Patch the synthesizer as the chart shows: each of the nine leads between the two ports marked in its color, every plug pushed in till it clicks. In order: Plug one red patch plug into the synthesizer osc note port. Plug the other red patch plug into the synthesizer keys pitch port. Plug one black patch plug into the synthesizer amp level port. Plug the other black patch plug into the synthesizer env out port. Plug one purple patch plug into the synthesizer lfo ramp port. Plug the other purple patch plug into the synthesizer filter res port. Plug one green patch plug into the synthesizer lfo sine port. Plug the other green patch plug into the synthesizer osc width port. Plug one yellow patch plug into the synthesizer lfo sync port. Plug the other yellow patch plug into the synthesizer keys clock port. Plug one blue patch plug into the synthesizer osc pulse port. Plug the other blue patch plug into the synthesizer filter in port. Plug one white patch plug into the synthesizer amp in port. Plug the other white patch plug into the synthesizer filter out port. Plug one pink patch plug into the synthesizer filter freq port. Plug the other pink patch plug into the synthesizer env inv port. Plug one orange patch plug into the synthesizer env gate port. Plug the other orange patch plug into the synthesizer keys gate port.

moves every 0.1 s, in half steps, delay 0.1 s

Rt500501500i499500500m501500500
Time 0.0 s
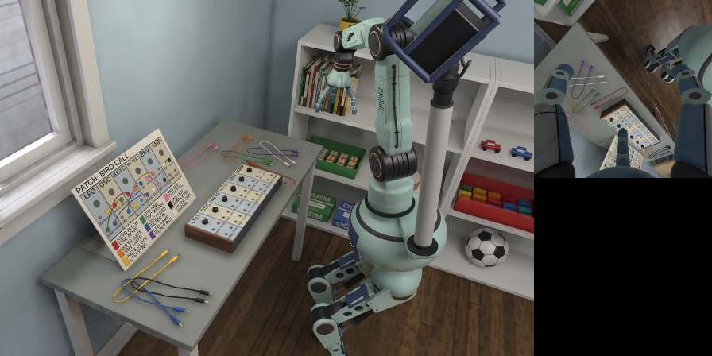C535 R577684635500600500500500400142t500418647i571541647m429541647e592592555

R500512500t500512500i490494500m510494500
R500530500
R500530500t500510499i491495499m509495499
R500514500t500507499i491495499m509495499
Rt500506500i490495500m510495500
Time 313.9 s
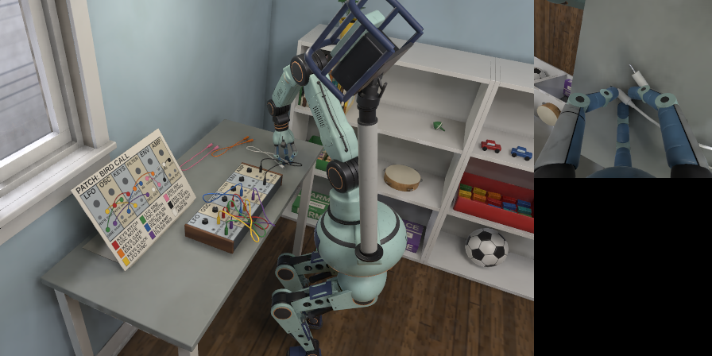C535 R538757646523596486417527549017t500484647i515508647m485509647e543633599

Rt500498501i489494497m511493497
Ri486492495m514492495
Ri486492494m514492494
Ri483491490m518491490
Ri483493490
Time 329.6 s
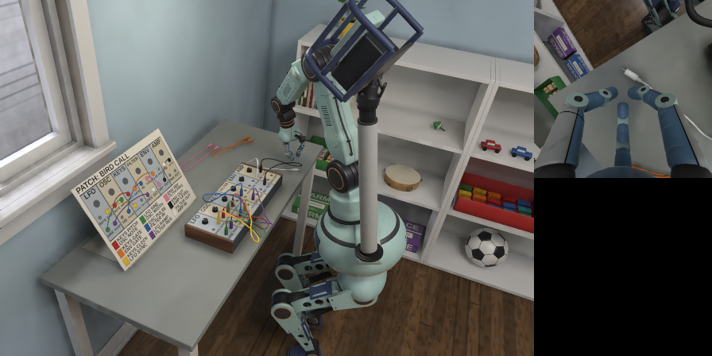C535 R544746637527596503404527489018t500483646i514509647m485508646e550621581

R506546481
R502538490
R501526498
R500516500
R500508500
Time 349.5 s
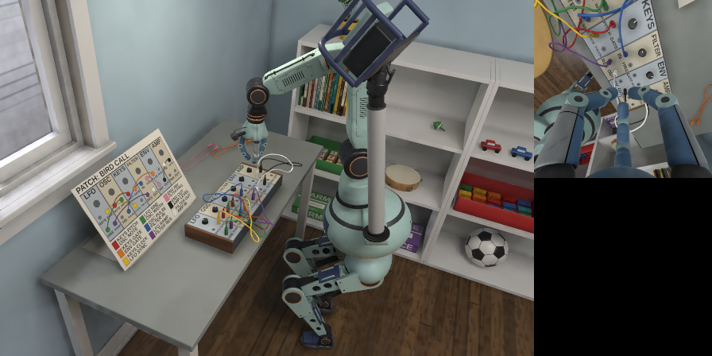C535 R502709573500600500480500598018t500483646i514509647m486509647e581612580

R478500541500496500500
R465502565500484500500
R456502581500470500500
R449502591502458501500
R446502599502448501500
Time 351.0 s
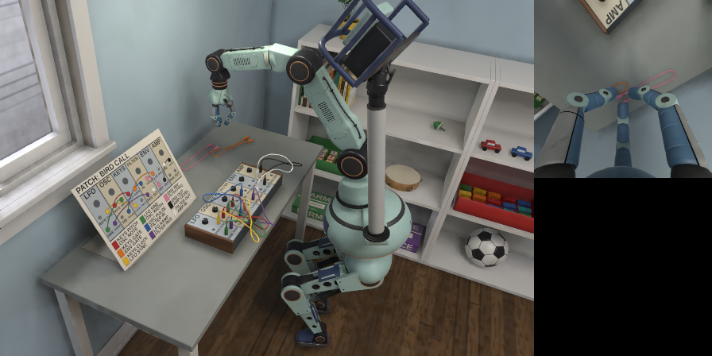C535 R466710640507600500400507496018t500483646i514509647m486509647e537634600

R443516595507426490500
R445532590509430489500
R452556575509436489500
R459576559510442491500
R464590541511448494500
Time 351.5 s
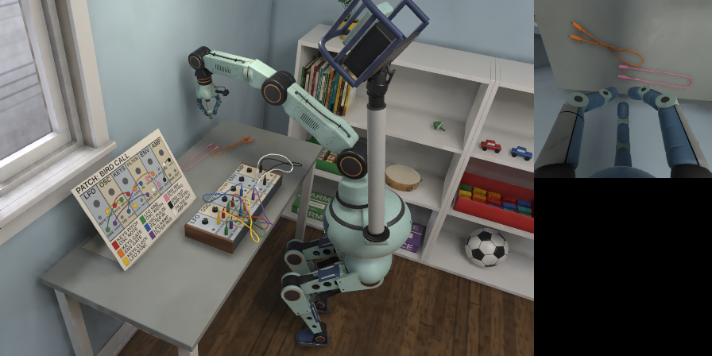C535 R452717665514598511425518436018t500483646i514509647m486509647e519663616

R472590525511458496500
R478580515508470497500
R484560511505484498500
R490542507
R492526503502498501500
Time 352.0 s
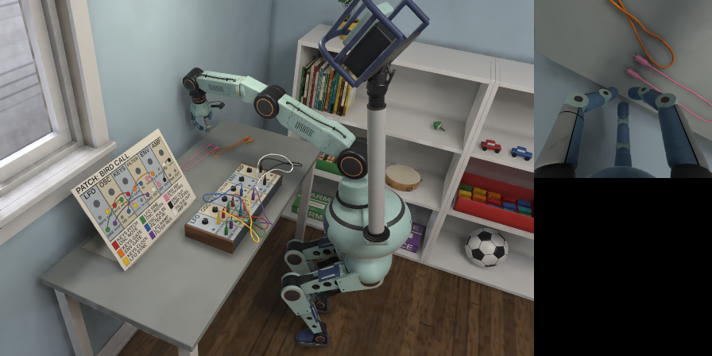C535 R446738673514597522452526416018t500483646i514509647m486509647e514676618

R496512500
hold
hold
hold
R511516496500498500500
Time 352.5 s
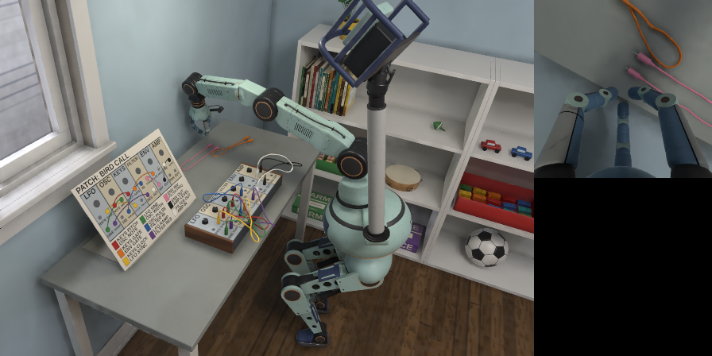C535 R445742673513596523452527416018t500483646i514509647m486509647e513678618

R521532492500496500500
R525542489500494500500
R522548490
R514548493500498500500
R506538496
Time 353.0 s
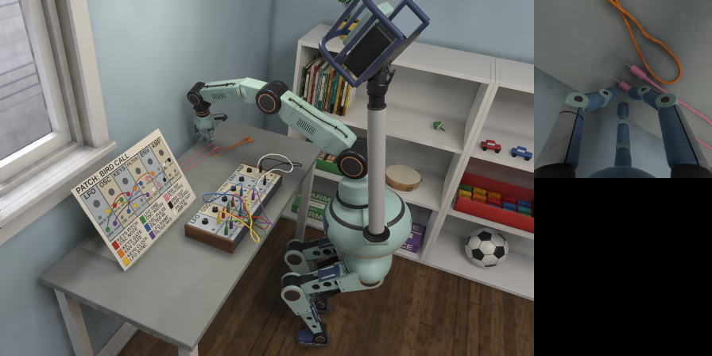C535 R450752671513596523455527415018t500483646i514509647m486509647e516670616

R503528499
R500516500
R500508500
R500504500
hold
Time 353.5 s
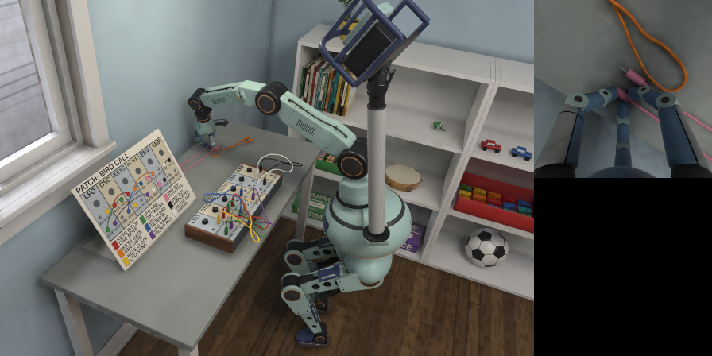C535 R451757671512596524455527415018t500483646i514509647m486509647e515671616

Rt500500501
hold
hold
R501504498
R503506499
R504506502
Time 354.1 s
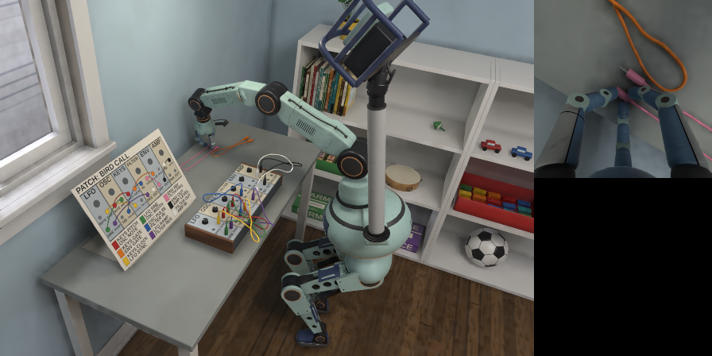C535 R451757670512596524455527415017t500483647i514509647m486509647e515671616

R503506503
R502506505
R502506505
R503506503
hold
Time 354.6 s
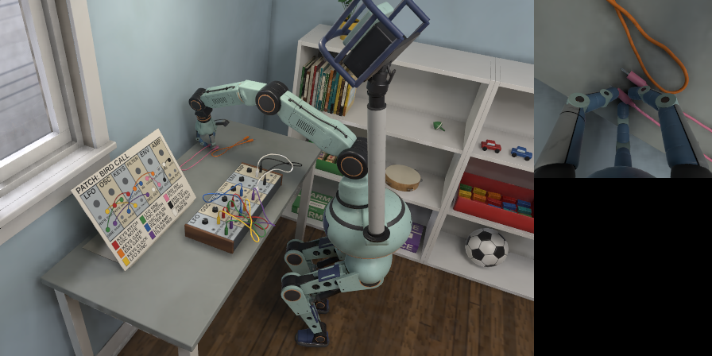C535 R451757671512596524455527415017t500484646i514509647m486509647e516671616

Rt500498500
hold
Rt500498501
hold
hold
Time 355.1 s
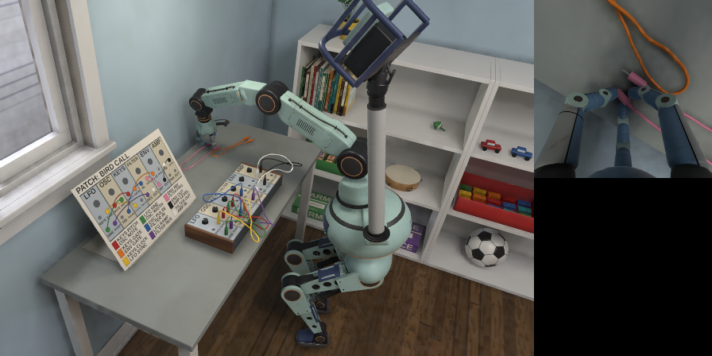C535 R451758671512596524455527415018t500483646i514509647m486509647e516670616

Ri486492495m514492495
hold
Ri487492494m514491494
Ri484491491m517491490
Rt500501500m517493491
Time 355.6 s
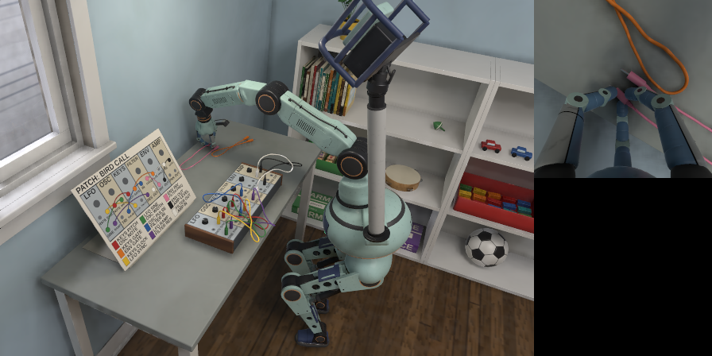C535 R451757671512596524455527415013t500481647i511505646m488505647e516670616

Ri484494491
hold
hold
hold
hold
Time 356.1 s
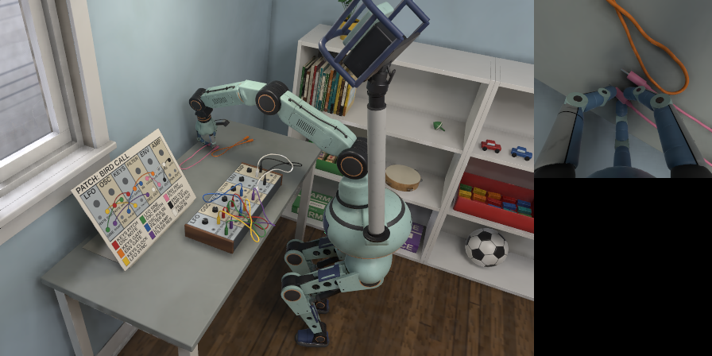C535 R451757671512596524455527415012t500481647i511503646m489504647e516670616

R506492485
R512476468497498501500
R519454447494492504500
R527440433489484506500
R530430426482478507500
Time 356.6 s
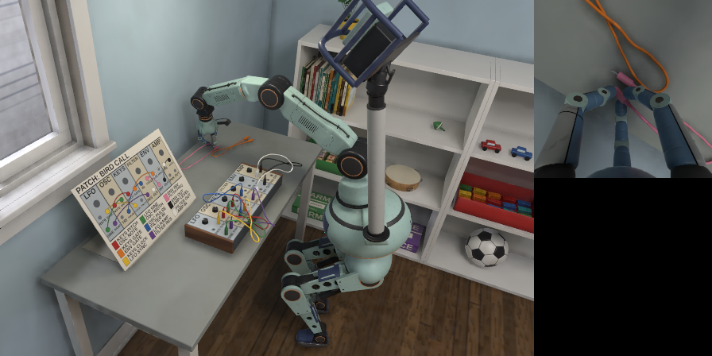C535 R454752665510597522458525413012t500480648i511502646m489503646e519661612

R531426420477474507500
R532424416473470506500
R532426418470468504500
R532424418467464505500
R531424420466462503500
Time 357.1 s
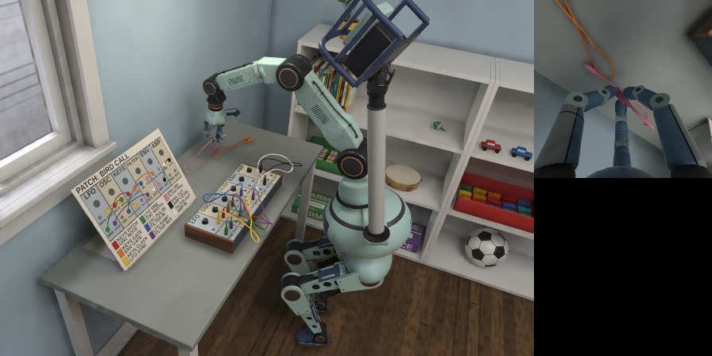C535 R462733642500600503480503402012t500480648i511502646m489503646e533638602

R530422421465460500500
R529424423464460497500
R538440418461460494500
R547462412462458492500
R556482407463458490500
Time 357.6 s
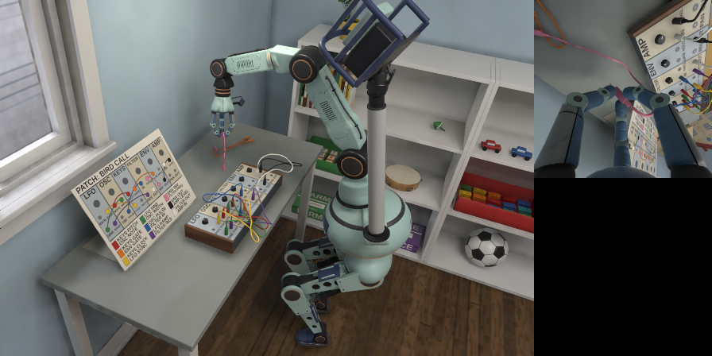C535 R471714619504596473516473405012t500480648i511502646m489503646e542629597

R559494401464460488500
R559500401467464486500
R556506402471466485500
R555524404474466484500
R548544414478470486500
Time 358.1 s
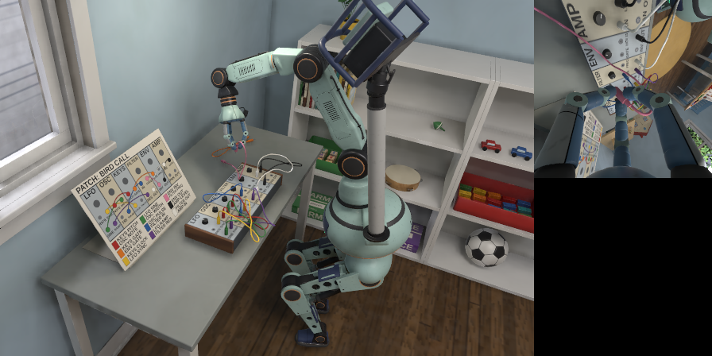C535 R487712592527583451541444428012t500480648i511502646m489503646e544627592

R539566432480474485500
R526578457486480487500
R513576475490488493500
R505560489496496498500
R504542495
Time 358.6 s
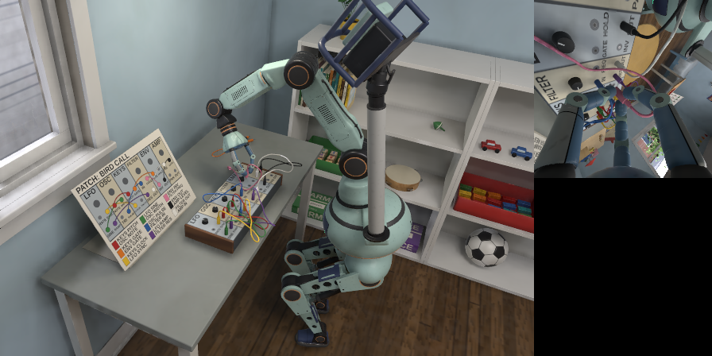C535 R496727576546571447548430447012t500480648i511502646m489503646e535633590

R501528498
R500514500
R500506500
hold
hold
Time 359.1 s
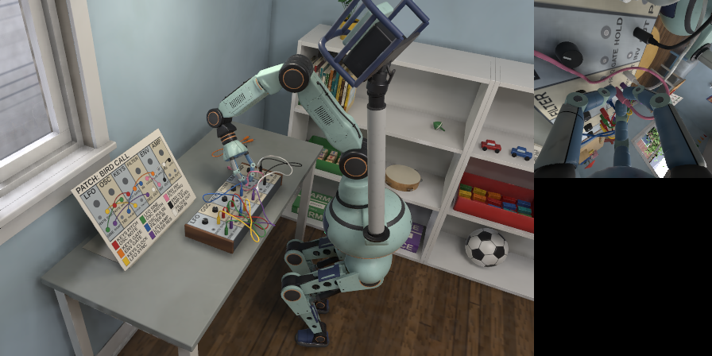C535 R497735575546571447548429448012t500480648i511502646m489503646e532636591

hold
R497508503501500498500
R494514504502500496500
R495516502
R497512501
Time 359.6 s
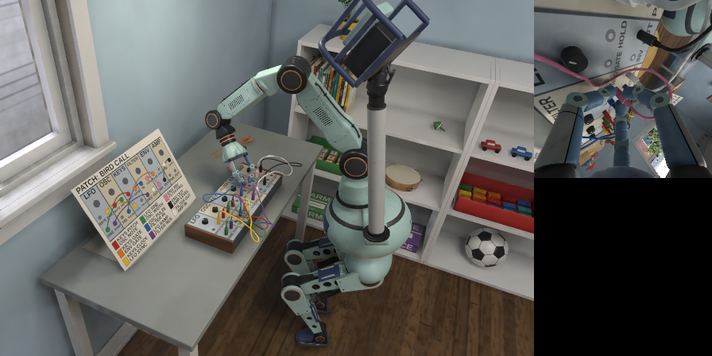C535 R496737576547570447547429447012t500480648i511502646m489503646e531637591

R500510500
R500508500
R500508500
R500506500
hold
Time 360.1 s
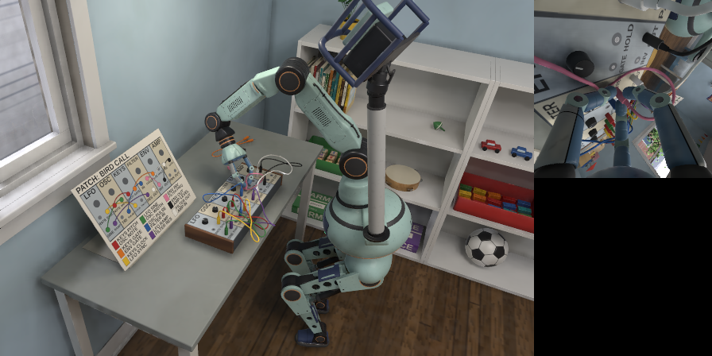C535 R496739576547571447547429447012t500481648i511502646m489503646e529638592

hold
hold
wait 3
R500504500
R500506500
R500508500
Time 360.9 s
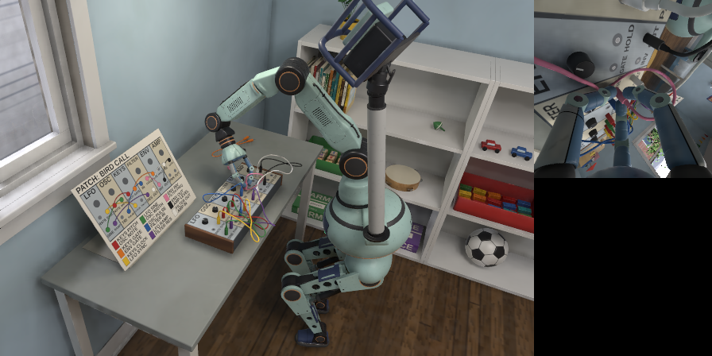C535 R496740576547571447547429447012t500481648i511502646m489503646e529639592

R500508500
R500508500
hold
R501504498
hold
